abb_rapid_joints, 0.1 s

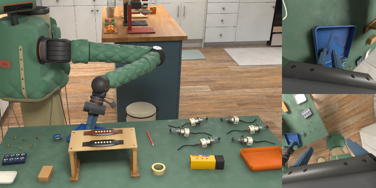R joints 119 24 -83 112 122 -96 92, 539 70 384, 0 0 -100, 0 -100 0, 110. L joints 108 111 -113 141 76 -61 -84, 473 496 26, 47 -19 -86, 76 -40 51, 17. Torso joints 521. Camera 1779 874 834, -90 -10 -43, -11 99 0
T_ROB_R: MoveAbsJ [118.9,24.1,-83.2,112.2,121.5,-96.3,91.6], vmax, fine, tool0;
T_ROB_R: g_MoveTo 110.0;
T_ROB_L: MoveAbsJ [108.1,110.5,-113.2,140.7,75.6,-60.7,-84.3], vmax, fine, tool0;
T_ROB_L: g_MoveTo 17.4;
Set_torso [520.7];

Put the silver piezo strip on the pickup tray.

T_ROB_L: MoveAbsJ [108.1,111.5,-111.4,141.2,77.2,-62.1,-85.1], vmax, fine, tool0;
